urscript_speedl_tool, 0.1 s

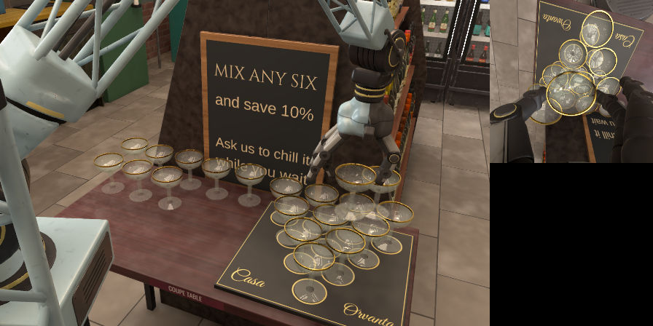R 256 470 824, 0 100 1, -97 -1 23, 79, tips 0 -53 176, 30 95 176, 0 50 178, -30 95 176. Base. Camera 721, 1 48 88, 100 -2 0

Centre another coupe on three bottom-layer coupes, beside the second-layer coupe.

speedl(in_tool([0.000, 0.000, 0.000, 0.00, 0.00, 0.00]), a=5)
rq_move(147)
set_thumb([0.000, 0.000, 0.000])
set_index([0.000, 0.000, 0.000])
set_middle([0.000, 0.000, 0.000])
set_ring([0.000, 0.000, 0.000])
set_base([0.000, 0.000, 0.00])
